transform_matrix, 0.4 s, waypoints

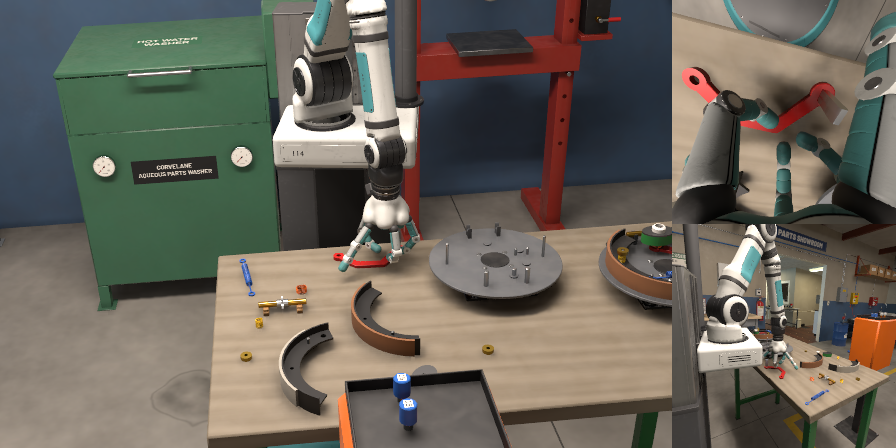R 320 160 20, 0 0 -100, 50 86 0, 30, tips 0 -23 132, 113 -36 129, 13 19 132, -14 18 132, -113 -36 129. Base. Camera 1966 267 1006, -87 -11 -48, -11 99 -4
matrix: -0.864 0.504 0.002 0.320 0.504 0.864 -0.001 0.160 -0.002 0.000 -1.000 0.020; gripper: 0.030; thumb: 0.000 -0.023 0.132; index: 0.113 -0.036 0.129; middle: 0.013 0.019 0.132; ring: -0.014 0.018 0.132; little: -0.113 -0.036 0.129
base: 0.000 0.000 0.000

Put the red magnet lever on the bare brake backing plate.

matrix: -0.864 0.504 0.002 0.319 0.504 0.864 -0.001 0.159 -0.002 0.000 -1.000 -0.003; index: 0.112 -0.036 0.129; ring: -0.014 0.019 0.133; little: -0.112 -0.036 0.129
